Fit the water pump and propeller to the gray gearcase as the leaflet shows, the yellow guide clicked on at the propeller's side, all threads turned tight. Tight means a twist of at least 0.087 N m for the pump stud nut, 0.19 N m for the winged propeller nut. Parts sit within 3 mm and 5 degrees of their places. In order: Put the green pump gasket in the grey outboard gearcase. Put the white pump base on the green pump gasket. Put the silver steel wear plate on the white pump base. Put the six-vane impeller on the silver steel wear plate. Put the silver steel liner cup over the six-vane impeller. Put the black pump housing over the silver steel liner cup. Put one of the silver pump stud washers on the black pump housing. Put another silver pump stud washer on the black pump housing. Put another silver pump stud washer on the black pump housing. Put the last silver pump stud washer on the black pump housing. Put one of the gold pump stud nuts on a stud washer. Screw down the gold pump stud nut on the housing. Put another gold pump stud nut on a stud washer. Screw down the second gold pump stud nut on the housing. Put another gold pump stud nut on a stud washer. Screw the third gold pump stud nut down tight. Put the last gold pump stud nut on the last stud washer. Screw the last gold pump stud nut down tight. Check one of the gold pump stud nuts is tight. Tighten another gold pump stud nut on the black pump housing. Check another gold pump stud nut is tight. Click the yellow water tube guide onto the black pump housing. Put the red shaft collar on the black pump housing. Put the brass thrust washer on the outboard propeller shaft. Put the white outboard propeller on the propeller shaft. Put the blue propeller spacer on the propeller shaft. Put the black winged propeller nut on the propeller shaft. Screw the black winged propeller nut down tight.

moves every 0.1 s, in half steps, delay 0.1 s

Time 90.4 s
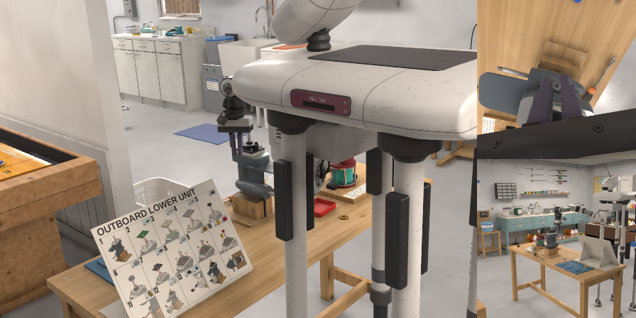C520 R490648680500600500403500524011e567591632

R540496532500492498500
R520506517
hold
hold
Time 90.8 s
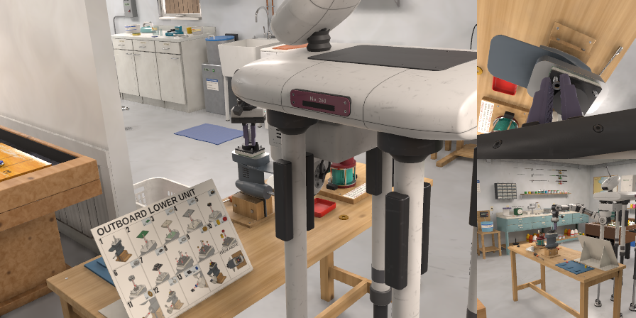C520 R499644688500600499402500518011e570591631

hold
hold
R502510500
R502520500
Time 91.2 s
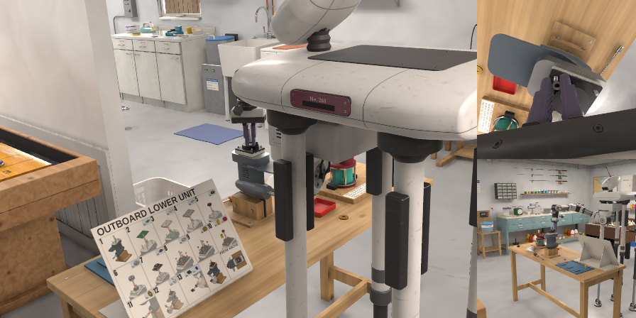C520 R499644688500600500402500518011e570591631

R502526500
R500522500
R500514500
hold
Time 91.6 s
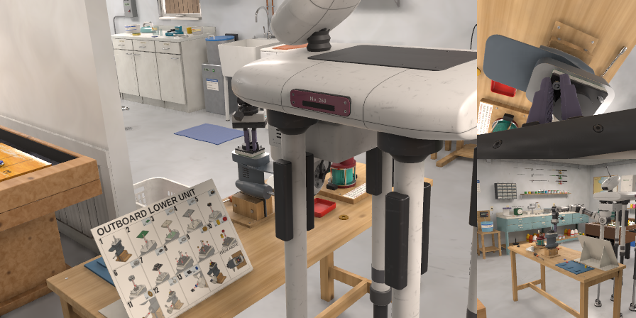C520 R499649688500600500402501518011e571593632

hold
hold
R500504500
R500510500500500500506
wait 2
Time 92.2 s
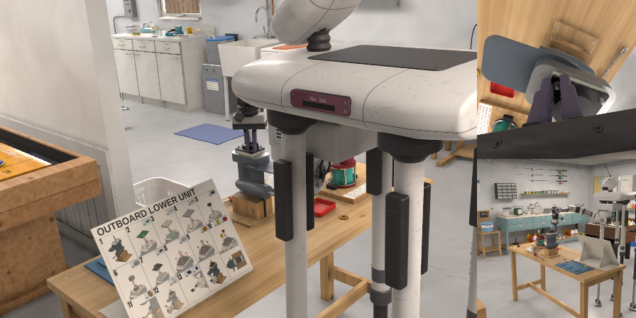C520 R499650688500600500402500518011e571594632

hold
hold
hold
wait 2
R500482500
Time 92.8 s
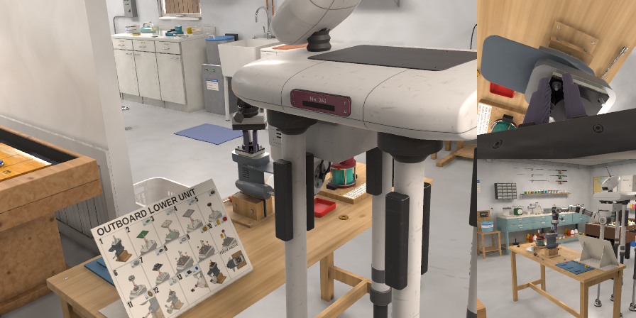C520 R499650688500600500402500518017e571594632

R496464497500500500503
R478470483500504500500
R456498464500508500500
R430530446500512500500
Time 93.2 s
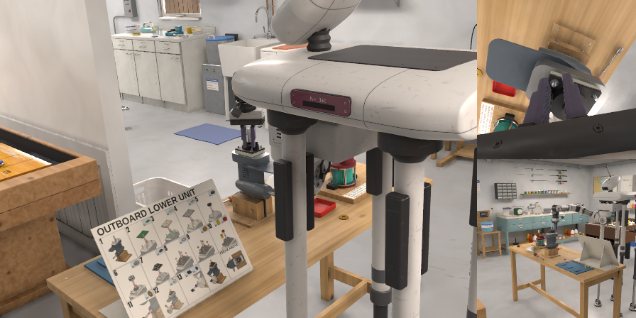C520 R497646685500600500402500520020e570592631

R414550434500516500500
R405560427500518500500
R403562425500518500500e450508524
R405562423500518502500e442508525
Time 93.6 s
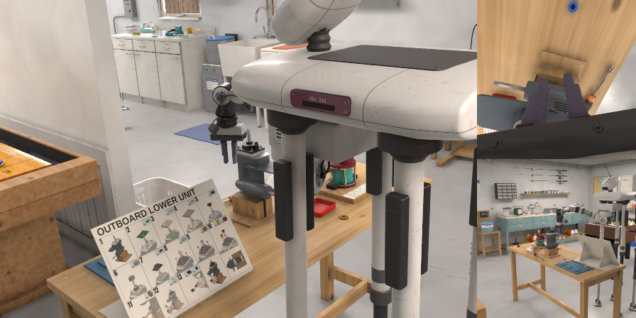C520 R479656672501600500405501531020e564593635

R405562423500518502500e436510524
R405562423500518502500
R405562423500518502500
R408562421500518502500
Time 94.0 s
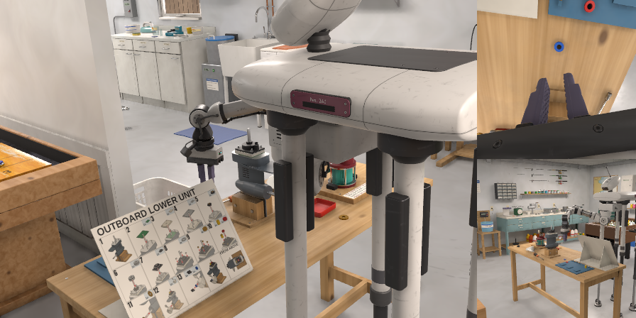C520 R460669656500600500409500543020e551595640

R410562417500518500500
R412560416500518500500
R414560416500516500500
R416562416500516502500
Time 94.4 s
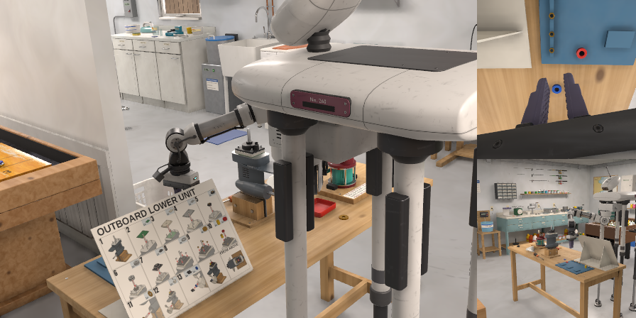C520 R442682639501600500416500554020e532599644

R417562414500518502500
R417562410500518502500
R419562411500516500500
R424562417500516500500
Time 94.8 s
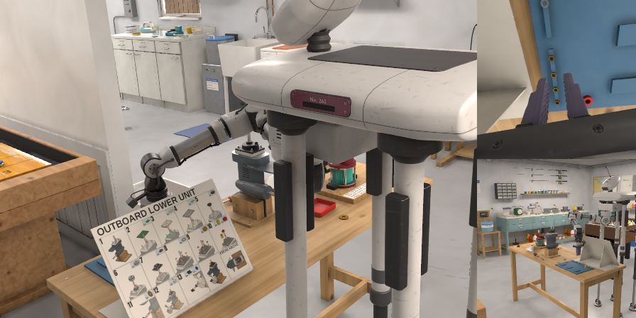C520 R425695620500600500423500564020e511606643

R433558427500516500500
R452554447500512502500
R472544468
R489526489
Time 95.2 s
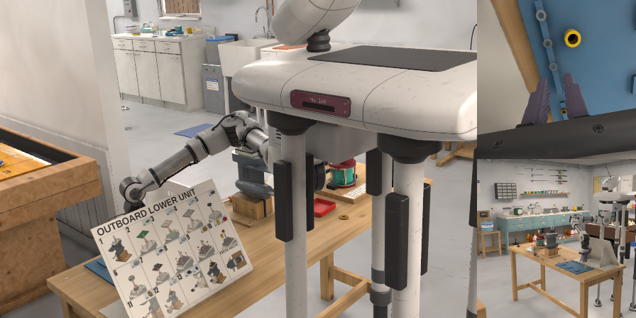C520 R413706607500600500429500571020e493615638

hold
hold
hold
R502510500
R504520499
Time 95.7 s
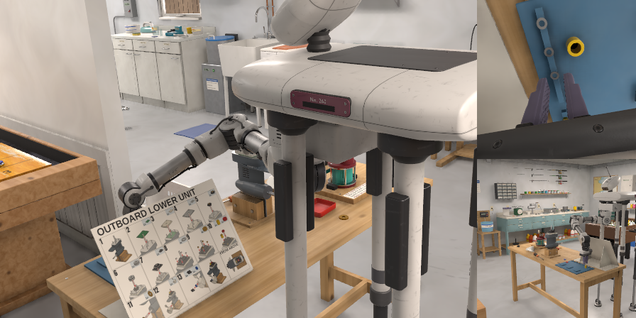C520 R412708606500600500429499571020e491617637

R504522499
R502516500
R500510502
hold
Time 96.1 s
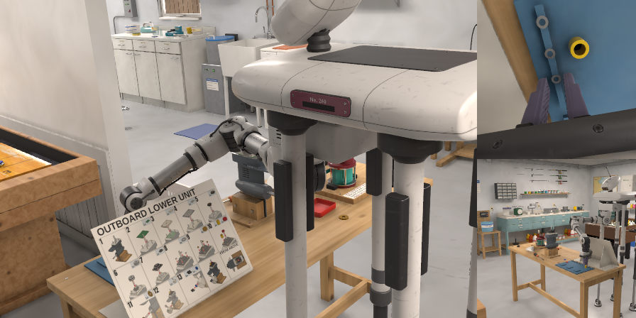C520 R412712606500600500429499571020e491619637

hold
R500500498500500500497
hold
hold
R500498500498500500497
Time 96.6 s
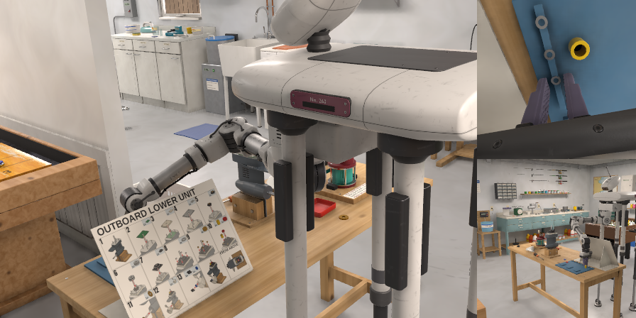C520 R412713606500600500429499571017e491619637

hold
R500500502500500500497
hold
R500500500500500500497
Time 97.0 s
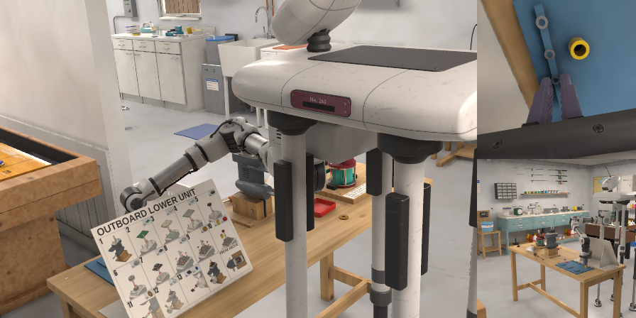C520 R412713606500600500429500571012e491619637

hold
hold
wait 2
R507472511
R515442526500496500500
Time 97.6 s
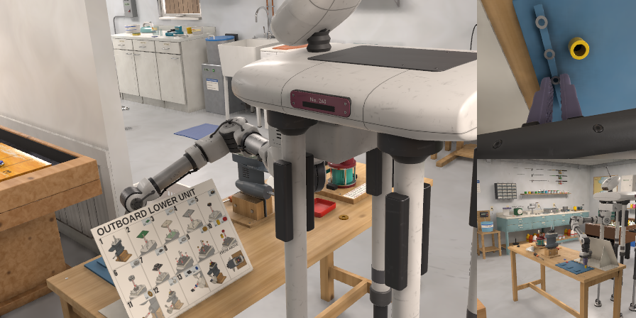C520 R412713606500600500429500571011e491619637

R531424559502488500500
R547424585500478500500
R557428604500474498500
R559430607500474498500
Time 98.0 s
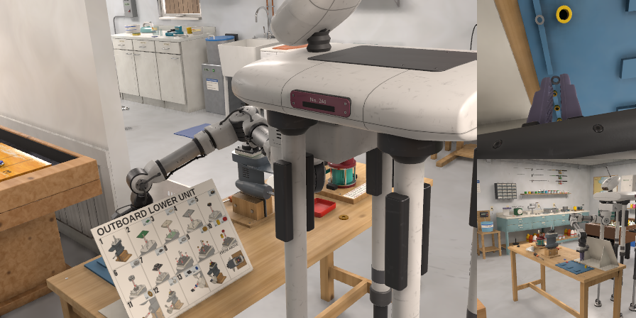C520 R418699617499600500424499565011e501611641

R561430607500476500500
R563430605500476500500
R563430603500476500500
R565430601500476498500
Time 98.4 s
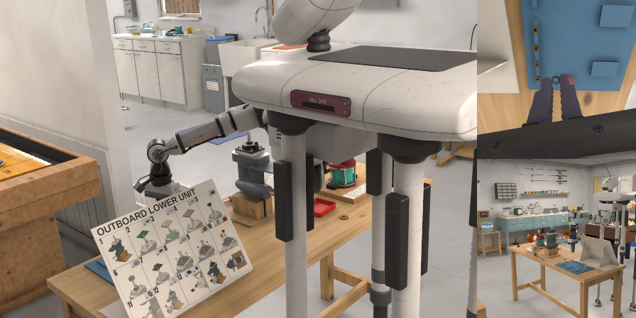C520 R430684639500600500413500550011e519604644

R570430598500476498500
R574430597500474500500
R576430593502474500500
R579428591502474500500
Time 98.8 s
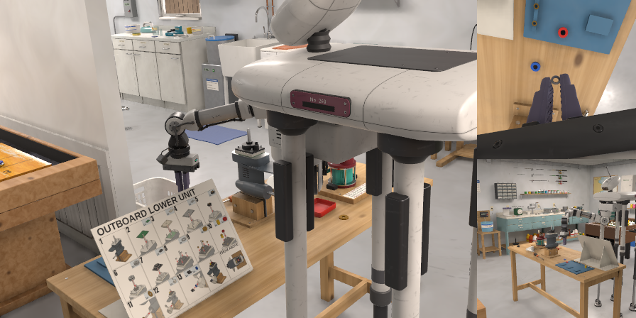C520 R444670659500600500406500534011e533599643

R581428587500476498500
R585428586500476498500
R588430582500474498500
R590430581500474500500
